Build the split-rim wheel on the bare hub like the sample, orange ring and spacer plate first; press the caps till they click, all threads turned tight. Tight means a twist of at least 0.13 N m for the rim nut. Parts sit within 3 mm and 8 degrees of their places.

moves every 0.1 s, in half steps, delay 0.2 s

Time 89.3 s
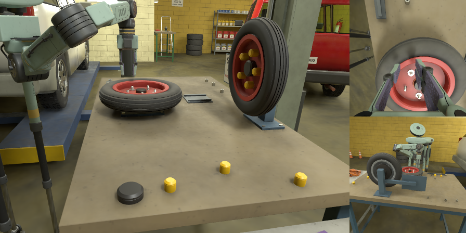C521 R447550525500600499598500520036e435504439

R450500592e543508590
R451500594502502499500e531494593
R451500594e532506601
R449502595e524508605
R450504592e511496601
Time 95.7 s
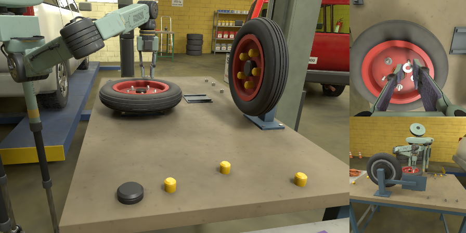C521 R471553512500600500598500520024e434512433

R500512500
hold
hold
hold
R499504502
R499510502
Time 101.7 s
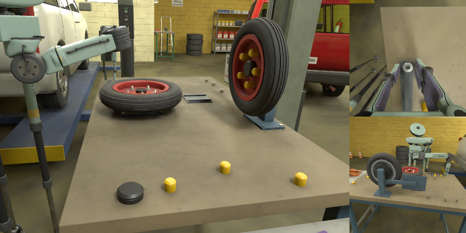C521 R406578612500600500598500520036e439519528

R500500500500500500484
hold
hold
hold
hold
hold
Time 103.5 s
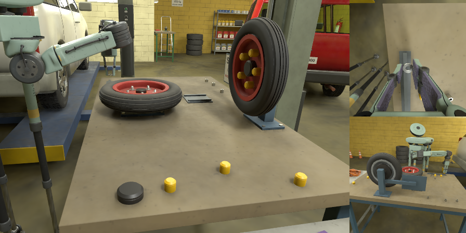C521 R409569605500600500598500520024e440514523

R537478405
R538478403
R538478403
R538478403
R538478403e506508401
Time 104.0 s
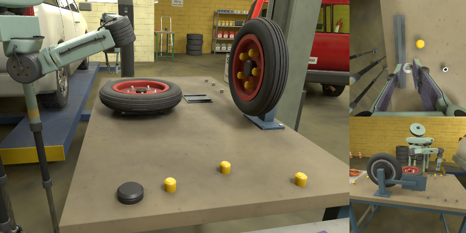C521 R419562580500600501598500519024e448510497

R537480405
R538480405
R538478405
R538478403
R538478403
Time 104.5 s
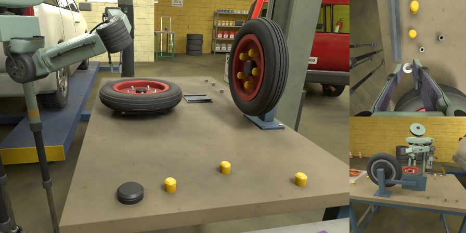C521 R429556553500600501598500519024e448511469

R538478403e464502404
R538478403e451488401
R538478403e448494408
R538478405498498501500e442488414
R538478405e439490421
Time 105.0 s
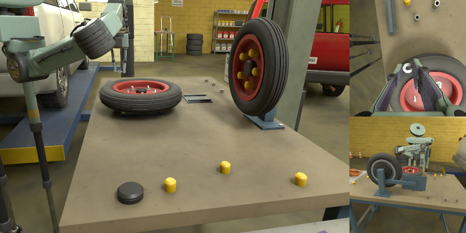C521 R439549527500600501598500519024e440513442

R538478403e435490427
R537484407e435490437
R538494409e432488442
R530528426e443500451
R520562451e467524463
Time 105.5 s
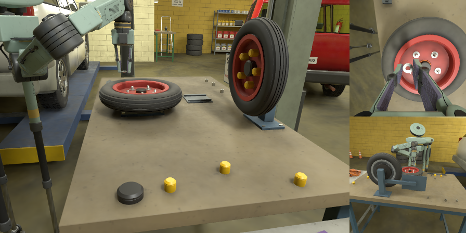C521 R450544501500600500598500520024e423511421

R510566477e487532476
R502550493e496524486
R500530500
R500512500
hold
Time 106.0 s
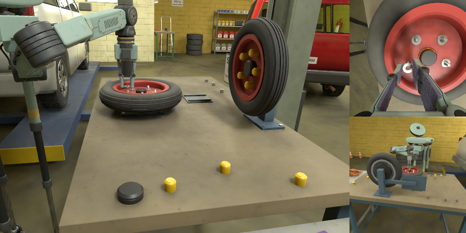C521 R453558491500600500598500520024e415515412

hold
hold
R501504502
R501508504502498499500
R501512502
R500516500
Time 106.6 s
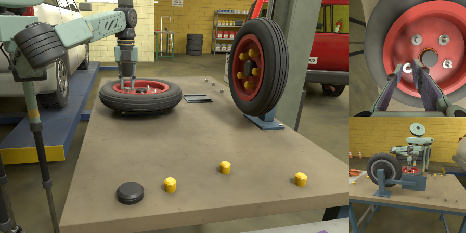C521 R453559492500600500598500521024e415516412

R500518500
R500516500
R500514500
R500508500
R500504500
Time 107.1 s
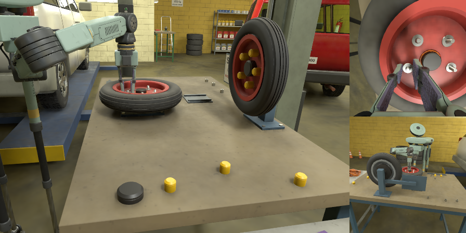C521 R453563492500600501598500521024e415518411

hold
hold
R500502500500500500510
R500502500500500500507
hold
hold
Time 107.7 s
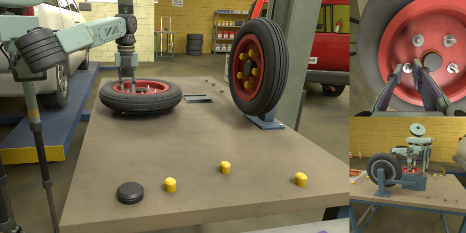C521 R453564492500600500598500521025e415519411

hold
hold
R499474502500498500500
R498448509500494500500
R493438535500490500500
R488444563500486500500
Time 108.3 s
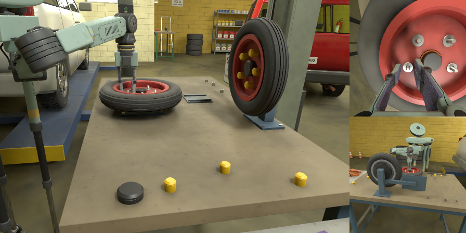C521 R453560492500600501597500522031e415516412

R484464587500484500500
R482488596500486500500
R482498602500486500500
R480502603500484500500
R480502601500484500500
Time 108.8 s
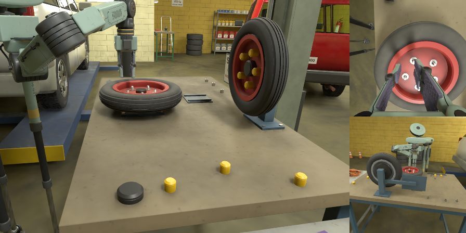C521 R450550510500600500594500533031e425509425

R480500603502486499500
R483500604502486499500e550502592
R482502600502484499500e551520598
R480502603502484499500e542514601
R482504600502486499500
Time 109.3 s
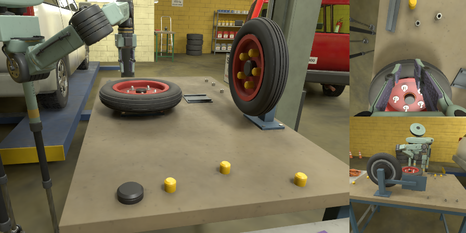C521 R445550538500600500589500546031e439504449

R484520593502486499500
R485542583500484500500
R492570554500484500500
R496590524502486499500
R499578504502488499500
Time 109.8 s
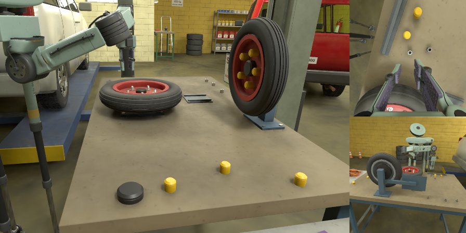C521 R440555564500600500581500559031e447507475

R499552498502490499500
R499528498502494499500
R501512498
hold
hold
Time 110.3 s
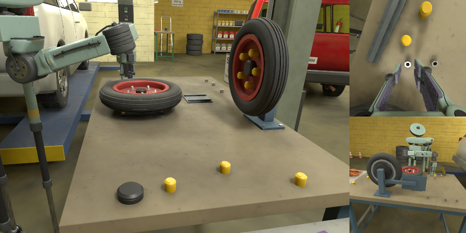C521 R439572567500600500574500567031e451515477

hold
R500514500
R502528499
R502528499
R502522499
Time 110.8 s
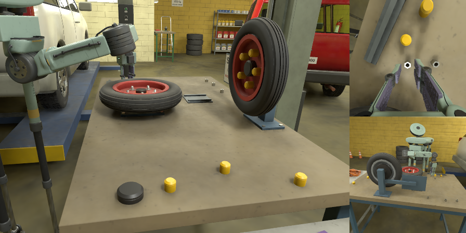C521 R439575567500600500574499567031e451517477

R500518500
R500518500
R500512500
hold
hold
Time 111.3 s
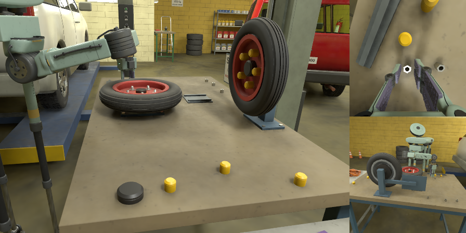C521 R440580567500600500574500567031e452519477

hold
R500500500501500502481
hold
hold
hold
hold
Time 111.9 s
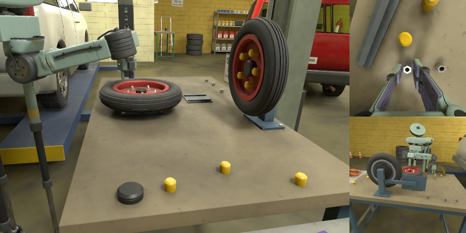C521 R440580567499600501574500567018e452519477

hold
hold
R500500500500500500493
R500500500500500500504
hold
hold
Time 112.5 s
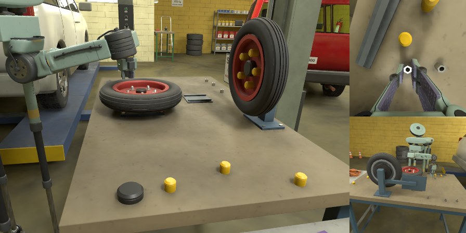C521 R440580567500600501574500567016e452519477

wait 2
R500472500500496500500
R500442500499490498500
R499418498499486498500
R501406498498484501500
R508406485498484501500
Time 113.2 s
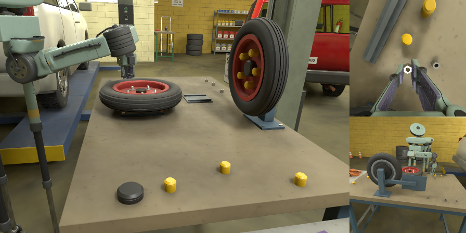C521 R440572567500600501571499570016e451517477

R518412468500482500500
R534440443500482500500
R546466423498482501500
R550486416498482501500
R553492411500482500500
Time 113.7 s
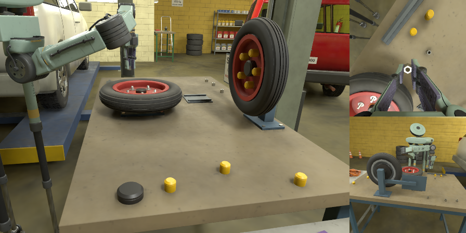C521 R445551557500600501558499581016e448509471

R553492411500482500500
R552492409498482501500e476504426
R551494414498482501500e467488430
R551492414498484499500
R553492411499482498500e467498440
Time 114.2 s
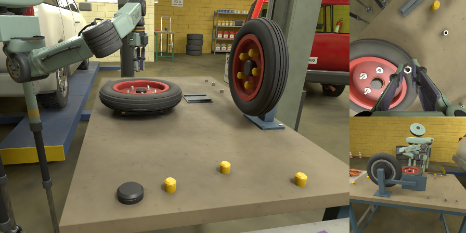C521 R459548533499600501544500590016e444513450

R551492414500482500500e463488446
R549492414498482501500
R549498414498482501500
R547520421500482500500e470502458
R540540433499484498500e471502462
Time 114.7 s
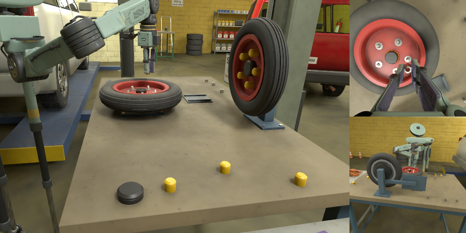C521 R473546509499600500528500596016e434512434

R524546458499486498500e484516473
R510544485499488498500e498524486
R503528497499492498500
R498510501
R498502501500500500500
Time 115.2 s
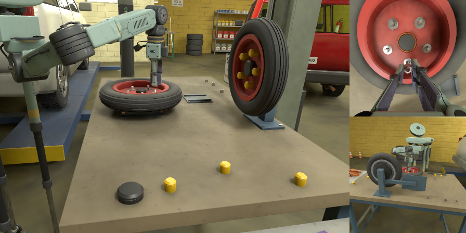C521 R480556497500600500515500599016e430516425

hold
hold
R501504502
R501510502
R500514500
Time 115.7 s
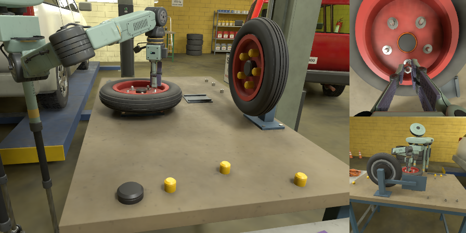C521 R480557497500600500514500599016e430517425

R500514500
R500514500
R500512500
R501506502500500500500
hold
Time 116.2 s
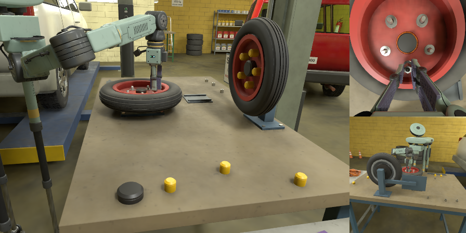C521 R480560497500600500514500599016e430518425

hold
R500504500500544500500
R500504500500586500500
R500504500500602500500
R501504502500604500500
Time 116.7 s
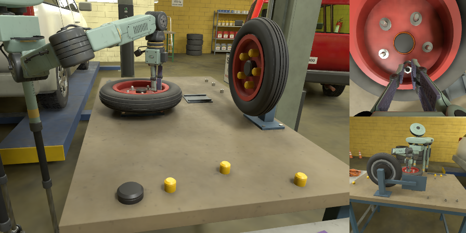C521 R480560497500600500535500594016e430518424

R501504502500604500500
R500504500500604500500
R500504500500604500500e495482505
R500504500499604502500e499494502
R501504502501604502500e498496501
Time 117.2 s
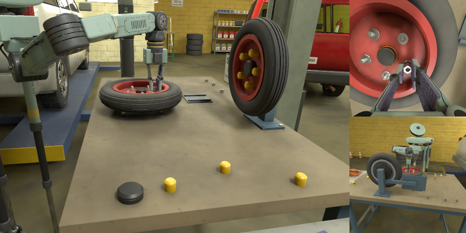C521 R480560497500600500597500525016e427510425

R501504502500604500500e502504499
R501504502498604501500
R500504500500602500500e502506499
R500504500500606500500e501506498
R500504500500604500500e502506499
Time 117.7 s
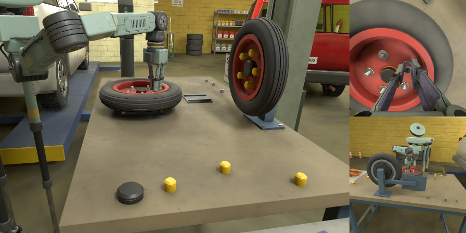C521 R480561497500600500576500434016e426508426

R501504502500604500500e502504499
R501504502500606500500e501498502
R501504502500606500500e502504499
R500504500500604500500
R501504502498604501500e501498502
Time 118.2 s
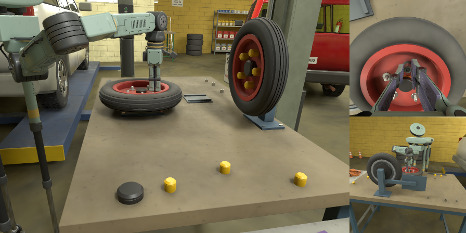C521 R480561497500600500489500401016e426509425

R501504502498602501500e504506501
R501504502500602500500e500500500
R500504500500604500500e502504499
R500504500500602500500
R501504502500596500500
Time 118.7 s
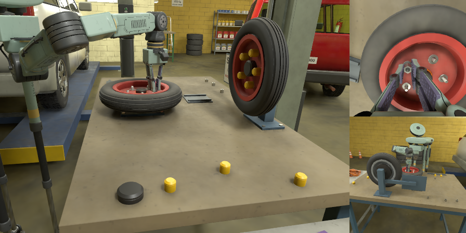C521 R480561497500600500407500462016e426509425

R501504502500562500500
hold
hold
hold
R501504502500500500510
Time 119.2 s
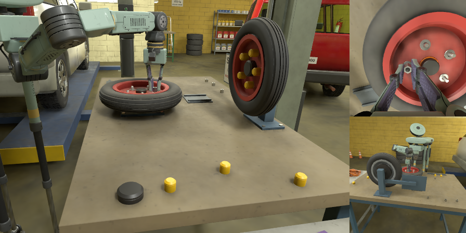C521 R480561497500600500400500508016e425505426

R501504502500500500508
hold
hold
R499500498500476500500
R500500500501434502500e511530493
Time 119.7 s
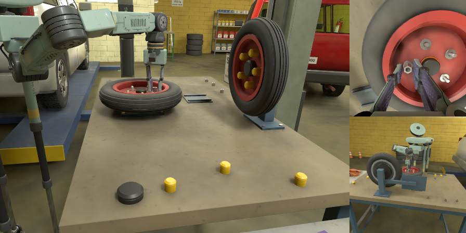C521 R480561497500600500400500508024e425505426

R500500500501404502500
R500500500500394500500
R500500500502394499500
R500500500502392499500
R500500500500392500500
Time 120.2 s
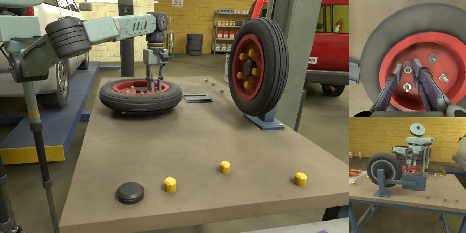C521 R480561497499600500420499439025e428512425

R500500500500394500500
R500500500500394500500e502506499
R500500500500394500500
R500500500500394500500e500500500
R500500500500392500500e495492497
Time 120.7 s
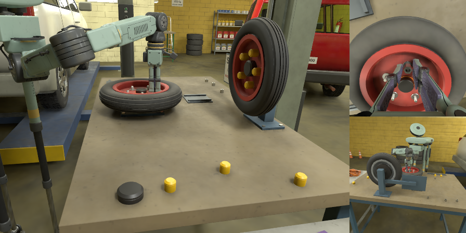C521 R480561497499600500508500400024e430518425

R500500500500392500500
R500500500502392499500e500500500
R500502500502392499500e498496499
R500498500500394500500
R500500500500394500500e499492502
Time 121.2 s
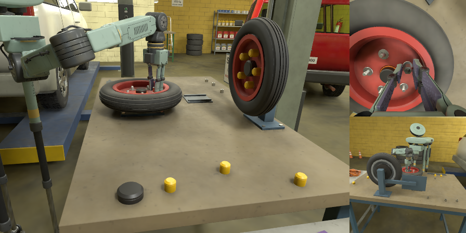C521 R480561497500600500589500454025e430518425

R500502500500394500500
R498498501500394500500
R500500500500394500500e500498500
R502500499500394500500
R500498500500394500500e501498502
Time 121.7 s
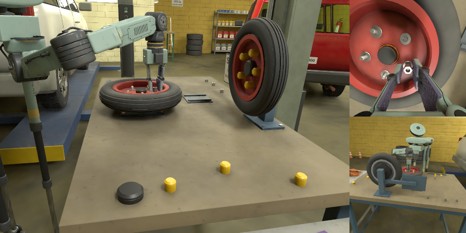C521 R480561497500600500586500551024e430519425

R500500500500394500500e496492499
R500500500500394500500
R500500500501394502500e498496499
R500500500501392502500e498492501
R500498500500416500500
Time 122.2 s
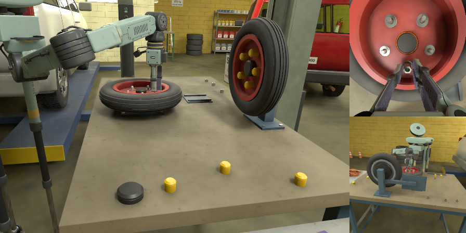C521 R480561497500600500503500600025e430519425

R500500500500462500500
R500502500500490500500
R500500500
hold
R500500500500502500488
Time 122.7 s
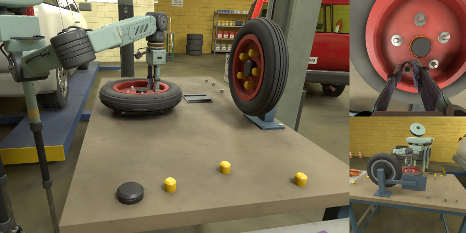C521 R480561497499600500456500590025e430519425

hold
hold
hold
hold
R500500500500500500493
hold
